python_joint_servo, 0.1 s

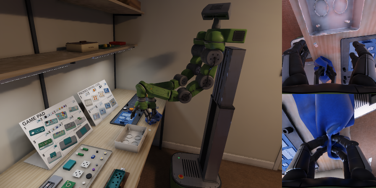R joints -38 16 32 42 145 110 26, 471 111 46, -1 0 -100, -92 38 1, 1, tips 18 -7 145, 18 10 145, -18 8 145, -18 -8 145. L joints 8 6 31 69 50 -134 -155, 531 258 103, 0 -1 -100, 96 -29 0, 125, tips 18 71 147, 18 -70 147, -18 -71 147, -18 71 147. Torso joints 800. Base. Camera 399 1378 730, 11 -93 -35, -99 -13 3
right.servo_j([-0.669, 0.271, 0.556, 0.738, 2.526, 1.912, 0.447])
right.gripper.move(0.001)
right.move_thumb(0.018, -0.007, 0.145)
right.move_index(0.018, 0.010, 0.145)
right.move_middle(-0.018, 0.008, 0.145)
right.move_ring(-0.018, -0.008, 0.145)
left.servo_j([0.135, 0.113, 0.537, 1.199, 0.877, -2.345, -2.703])
left.gripper.move(0.125)
left.move_thumb(0.018, 0.071, 0.147)
left.move_index(0.018, -0.070, 0.147)
left.move_middle(-0.018, -0.071, 0.147)
left.move_ring(-0.018, 0.071, 0.147)
torso.move(0.800)
base.move(0.000, 0.000, 0.000)

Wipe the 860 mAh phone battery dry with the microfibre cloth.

right.servo_j([-0.664, 0.254, 0.565, 0.750, 2.525, 1.916, 0.440])
right.gripper.move(0.000)
right.move_thumb(0.018, 0.019, 0.127)
right.move_index(0.018, -0.028, 0.118)
right.move_middle(-0.018, -0.029, 0.118)
right.move_ring(-0.018, 0.029, 0.118)
left.servo_j([0.134, 0.111, 0.539, 1.201, 0.878, -2.347, -2.701])
left.move_middle(-0.018, -0.070, 0.146)
left.move_ring(-0.018, 0.070, 0.147)
